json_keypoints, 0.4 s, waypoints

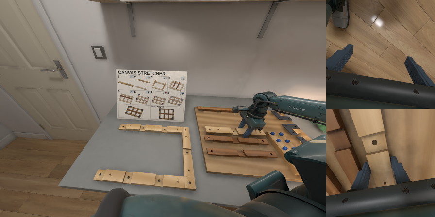R 332 -564 862, -1 0 -100, 91 -41 -1, 43. L 21 369 402, 1 -1 -100, -1 100 -1, 110. Base. Head -20 39. Camera 110 -29 1342, 73 -27 -63, -34 -94 0
{"right": {"points": [333.0, -564.2, 981.6, 303.6, -551.5, 861.8, 360.9, -577.2, 861.4]}, "left": {"points": [20.0, 370.0, 522.2, 20.2, 434.1, 401.8, 21.5, 304.1, 402.7]}, "base": [0.0, 0.0, 0.000], "head": [-0.350, 0.685]}

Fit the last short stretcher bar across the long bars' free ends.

{"right": {"points": [333.0, -564.2, 989.1, 323.2, -560.3, 869.2, 341.4, -568.5, 869.1]}, "base": [-0.1, -0.1, 0.000], "head": [-0.347, 0.686]}
